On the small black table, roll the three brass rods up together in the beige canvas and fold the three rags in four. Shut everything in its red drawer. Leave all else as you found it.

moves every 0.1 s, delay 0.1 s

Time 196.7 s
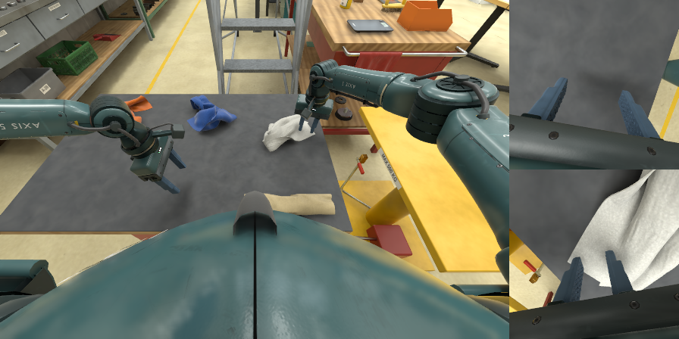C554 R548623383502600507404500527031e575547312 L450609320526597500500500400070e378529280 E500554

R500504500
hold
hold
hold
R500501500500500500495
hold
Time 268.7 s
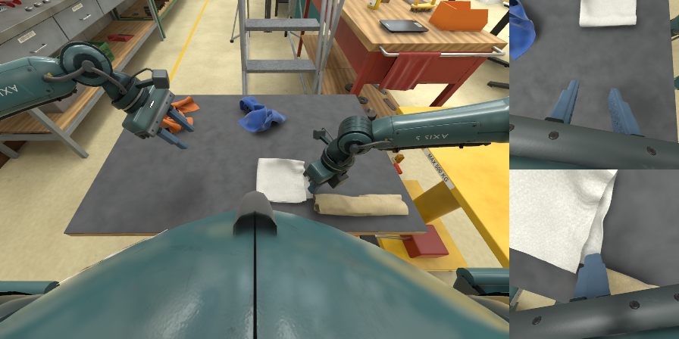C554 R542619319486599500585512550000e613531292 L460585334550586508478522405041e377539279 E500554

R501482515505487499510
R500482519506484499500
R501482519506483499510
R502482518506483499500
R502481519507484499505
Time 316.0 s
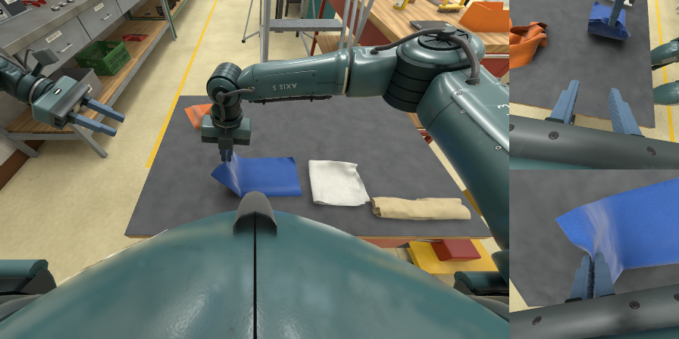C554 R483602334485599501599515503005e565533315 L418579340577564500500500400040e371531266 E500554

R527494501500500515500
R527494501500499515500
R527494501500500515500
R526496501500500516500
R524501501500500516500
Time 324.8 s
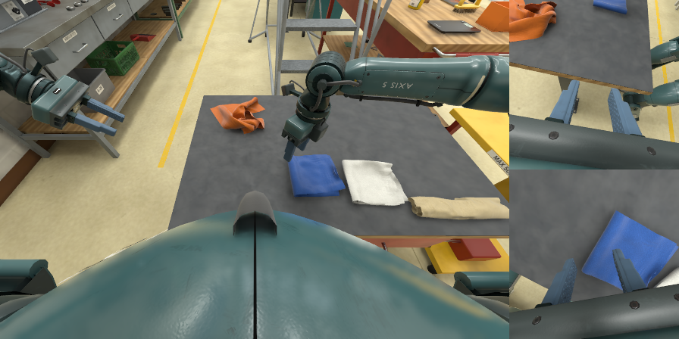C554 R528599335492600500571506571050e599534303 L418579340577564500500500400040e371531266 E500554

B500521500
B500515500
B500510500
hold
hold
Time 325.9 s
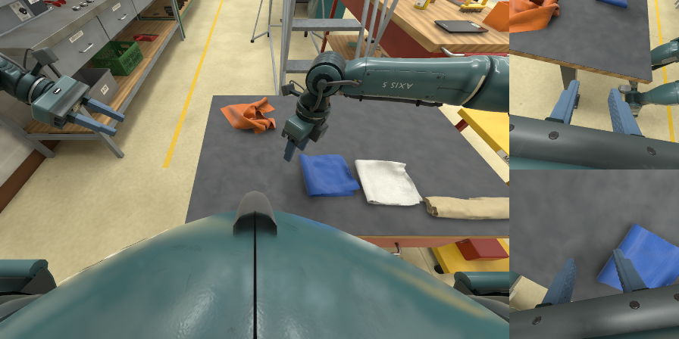C554 R528599335492600500571506571050e599534303 L418579340577564500500500400040e371531266 E500554

R496502515509510503496 L513498500500500493503
R495504518511511504500 L516498499500500491500
R496504518510511504500 L516498499500500491500
R496503518510511503500 L515499499500500491500
R496502518511512503496 L515499499500500491500
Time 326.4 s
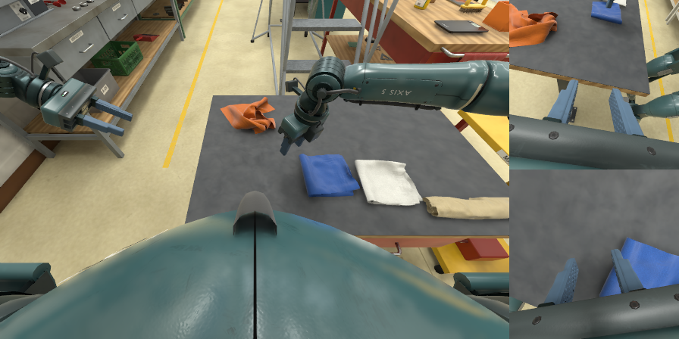C554 R526601343488598518582500558046e600535303 L425578340585553500500500400043e371533267 E500554

R496503518511511503500 L515498499500500491500
R495503518510511504500 L516497500500500491503
R495503518510511504500 L516498500500500491500
R495503518511511503496 L516499499500500491500
R496503518511512503500 L516498499500500491500
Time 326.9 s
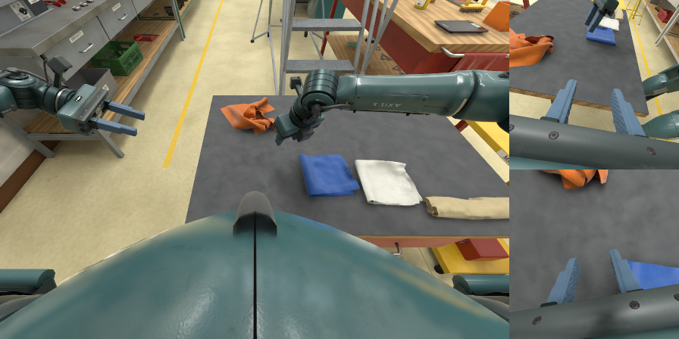C554 R523602352487592537591496540042e598537303 L432577340592539500500500400046e372535268 E500554

R496503518510512503500 L515498499500500491500
R496503518510511503500 L515498499500500491500
R496504518511511503496 L515498499500500491500
R496504518511511503500 L516498500500500491503
R496503518510511504500e488508505 L516499500500500491500e503503506
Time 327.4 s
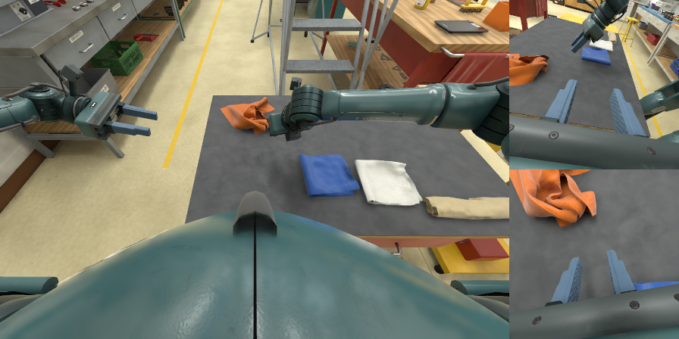C554 R521604363493581559598496517034e593544306 L441576339598521500500500400046e373539270 E500554

R496503518510512504500 L515499499500500492500
R496503516510511503500 L514498499500500492500
R497502510507506502500 L509499500
R499500504503502501497 L503499500500500498500
R500500500500500500497
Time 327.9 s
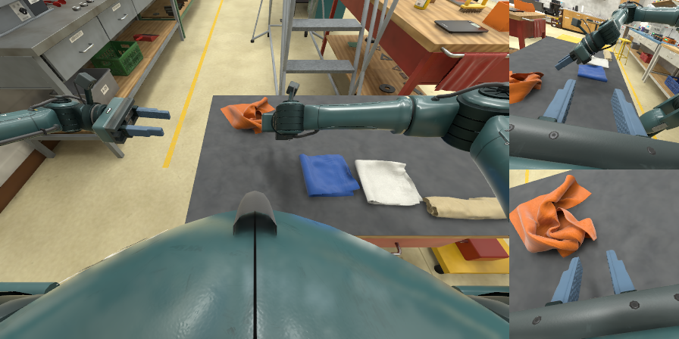C554 R519606370500571571600500501034e588547308 L448576339600509500500500400049e374541272 E500554

hold
hold
hold
R501505504503499500500
R502510507506497500500
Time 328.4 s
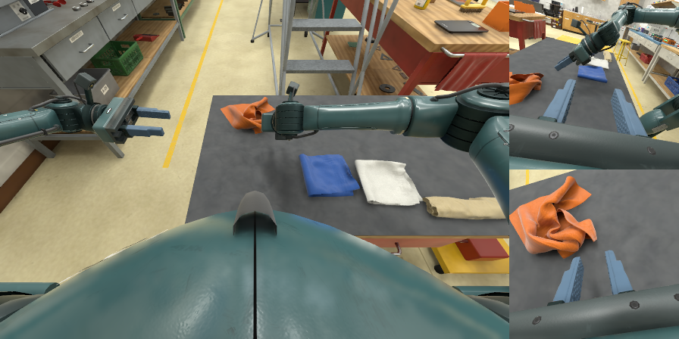C554 R519606370499570571600500501031e588548308 L448575339600509500500500400049e374541272 E500554

R503513509507496500500
R502512509508497501497
R501513509508497501500e500505499
R499513508507496501495e491479508
R496511505506496501500e472452518
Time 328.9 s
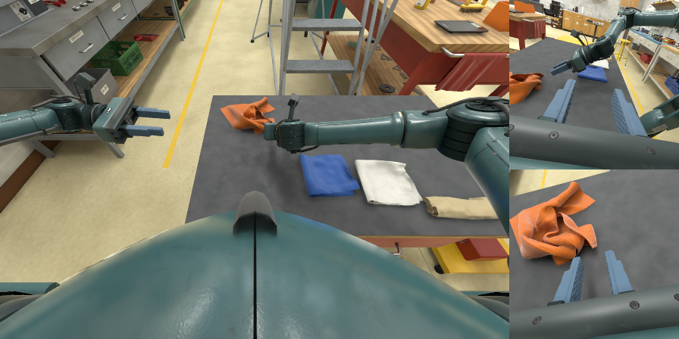C554 R520613375494560580600501507031e588552307 L448575339600509500500500400049e374541272 E500554

R500508505504498500500e458441519 Le500501500
R504506505503500499500e448448514 L500501500
R506503506502501499500e454462507
R504501504e474480502
Re492493500
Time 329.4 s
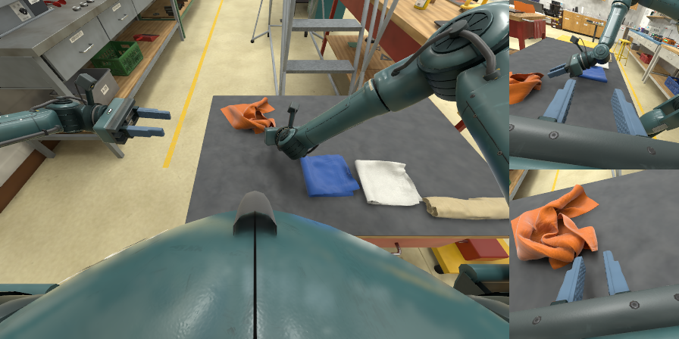C554 R520616378491554584599500511026e568527314 L448576339600509500500500400049e374541272 E500554

R501501500500500500500
hold
hold
hold
R500502502498500500500
R500505505496500500500e503503500
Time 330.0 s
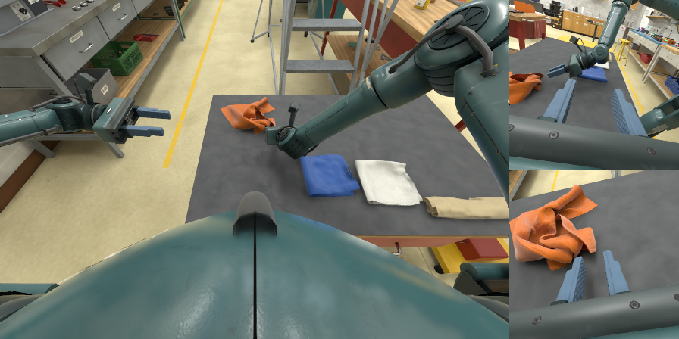C554 R520616378491554584599500511026e566526314 L448575339600509500500500400049e374541272 E500554

R500506506496500499500e505506500
R501506505496500499500e504505500
R500504503
hold
hold
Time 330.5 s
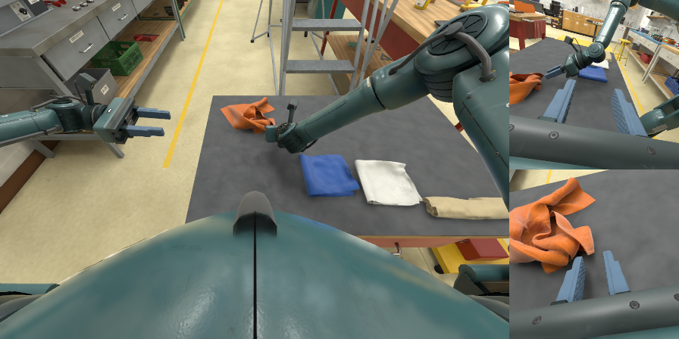C554 R520619381492559580599500510026e567528314 L448576339600509500500500400049e374542272 E500554

hold
R500501503
R500502506e503506500
R500502508e505509500
R501502508e504508500
R501502508e504509500
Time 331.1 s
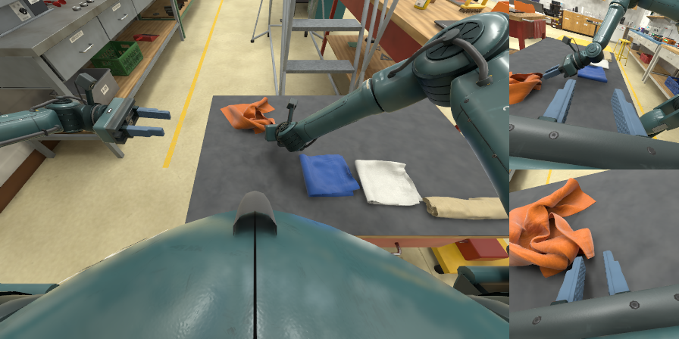C554 R520619383492559580599500511026e568531314 L448576339600509500500500400049e374541272 E500554

R500501508e503508500
R500502508e503509500
R499501508500500500474e502508500
R499500505e503507500
Re504505499
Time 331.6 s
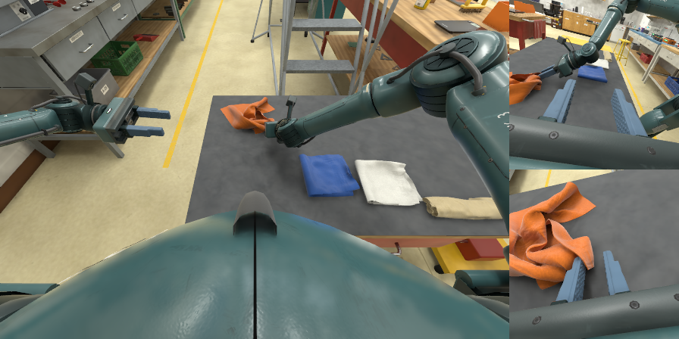C554 R520620387492559580599499511025e569535314 L448576339600509500500500400049e374541272 E500554

hold
R500500500
hold
hold
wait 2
R498493502498499499500e503496500
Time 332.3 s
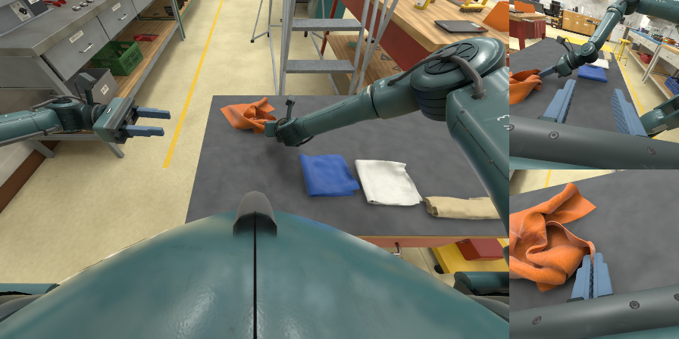C554 R520620388492559580599499510002e570536314 L448575339600509500500500400049e374541272 E500554

R497486503496499498500e504493499
R497482504496498498500e505490499
R496483503496498497500e503490499
R496483503495498497500e504493499
R497482503495498497500e504493499
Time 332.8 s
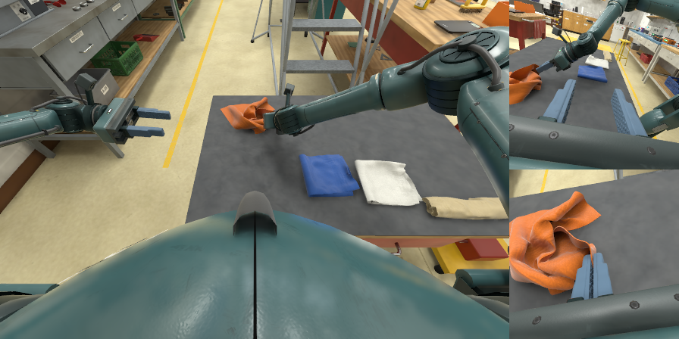C554 R518613389493565576599496513002e572532314 L448576339600509500500500400049e374542272 E500554

R497477500495498497500e509491497
R497474496494497497500e508486497
R497472495493497497500e503479497
R496472494493498497500e499477497
R496471494494498497500e499477496
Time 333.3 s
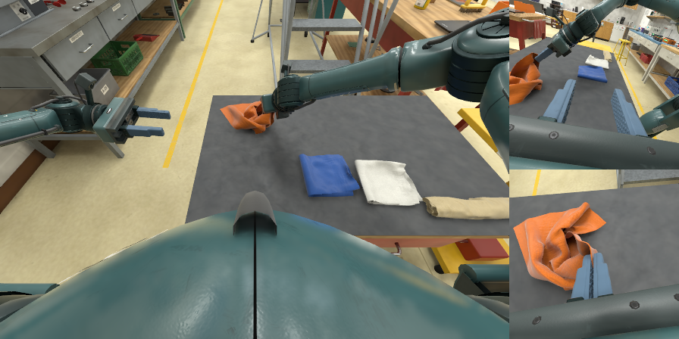C554 R517601389493572569598493518002e575526312 L448576339600509500500500400049e374541272 E500554

R497471494494498497500
R497471494493498497500
R497471494493498497500
R498471494493496498500
R500472493493494499500
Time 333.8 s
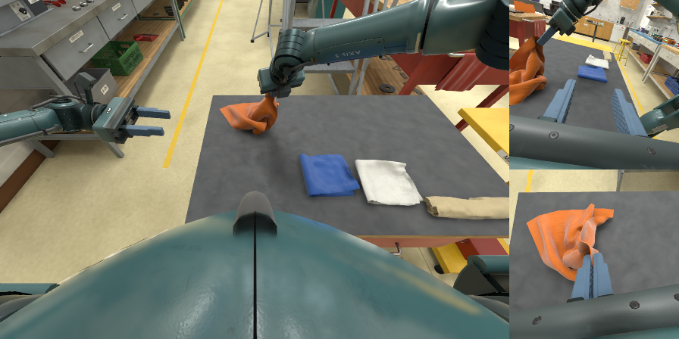C554 R515583385495581558597490523002e575513310 L448575339600509500500500400049e374541272 E500554

R500472492492494499500
R500471492492494498500
R500472491493494498500
R500472491493494499500
R500472492492494499500
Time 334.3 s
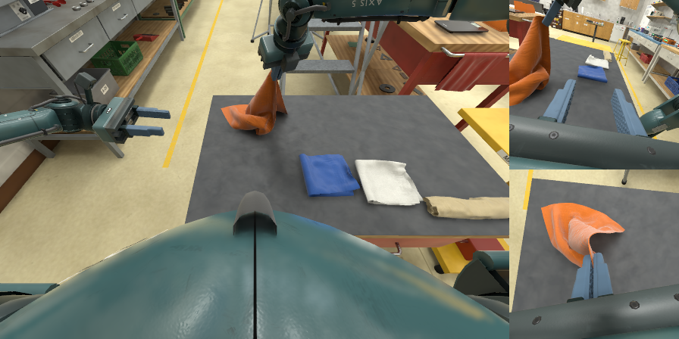C554 R515568380491589545593491535002e577508307 L448575339600509500500500400049e374541272 E500554

R500471492492494499500
R500472489493494499500
R501473487493494499500e499488495
R503472486493494499500
R503473485493494500500
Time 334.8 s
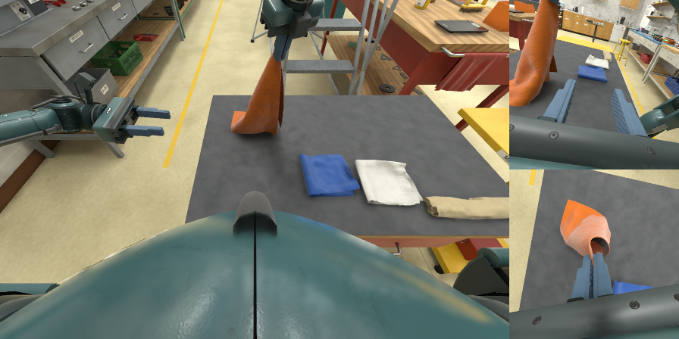C554 R516554375489594533589495544002e576504306 L448575339600509500500500400049e374541272 E500554

R503473486494494500500
R503473486493494500500
R503472486493494499500
R502475486494494499500
R502481485494495499500
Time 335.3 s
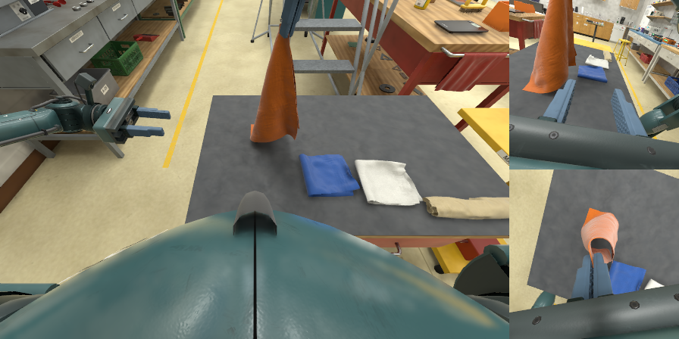C554 R517539367487597519584501554002e576499304 L448576339600509500500500400049e374541272 E500554

R503486483495496500500e501490494
R503490483495497500500e504490493
R503490483495497500500
R503491483495496500500
R503490483495496500500
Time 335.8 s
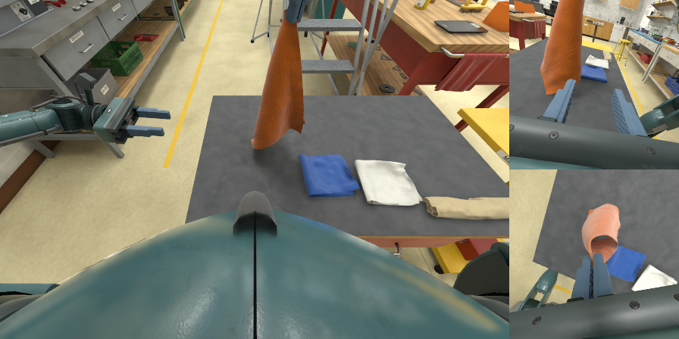C554 R519531358486599507579506561002e577495301 L448576339600509500500500400049e374542272 E500554

R503490483495496500500
R503490484496497499500
R502494490497498500500
hold
hold
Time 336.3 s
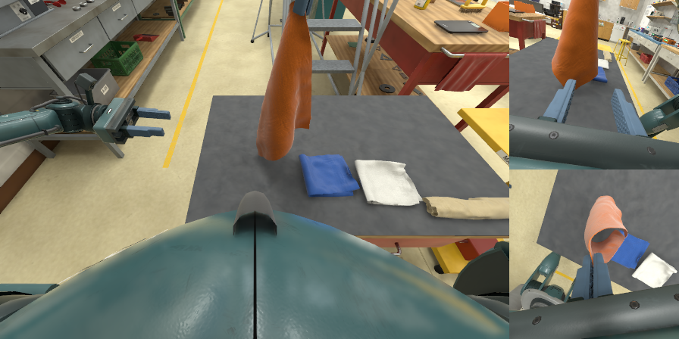C554 R520527350486599500576510564002e578493299 L448576339600509500500500400049e374542272 E500554

hold
hold
hold
hold
hold
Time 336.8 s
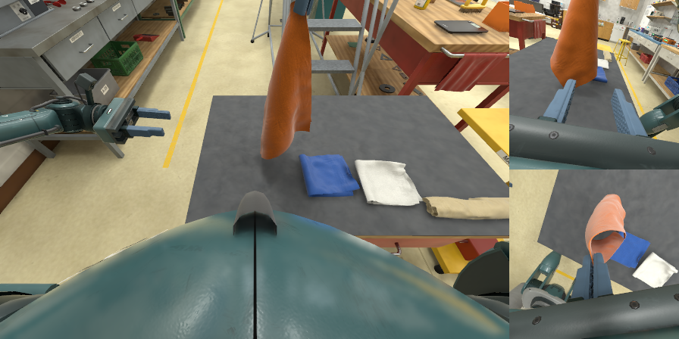C554 R520527350486599500576511564002e578493299 L448576339600509500500500400049e374542272 E500554

hold
hold
hold
hold
hold
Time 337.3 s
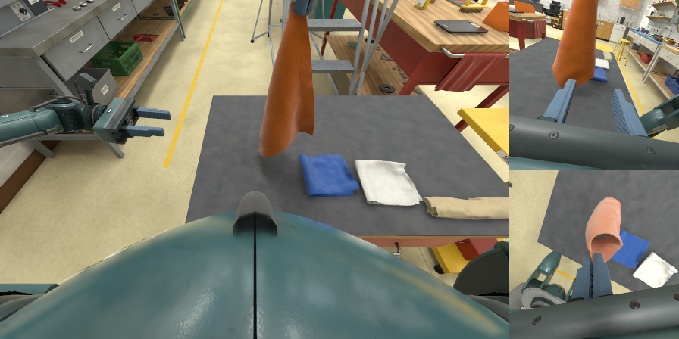C554 R520527350486599500576511564002e578493299 L448576339600509500500500400049e374542272 E500554

hold
hold
hold
hold
hold
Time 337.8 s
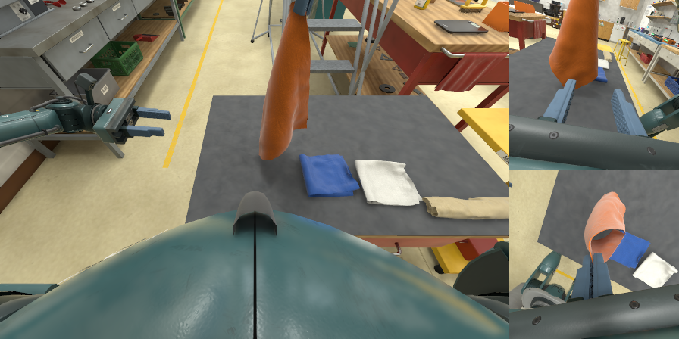C554 R520527350486599500576511564002e578493299 L448576339600509500500500400049e374542272 E500554

hold
hold
hold
hold
hold
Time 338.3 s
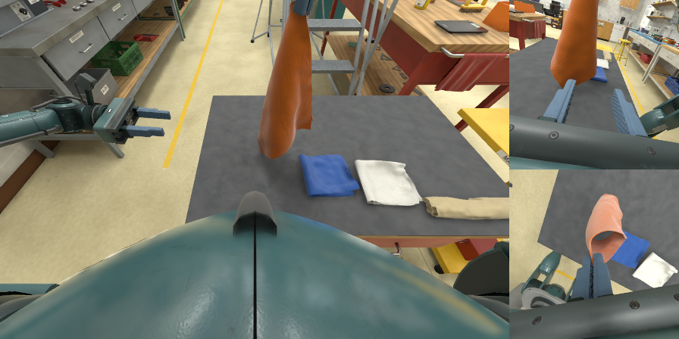C554 R520527350486599500576511564002e578493299 L448576339600509500500500400049e374542272 E500554

hold
hold
hold
hold
hold
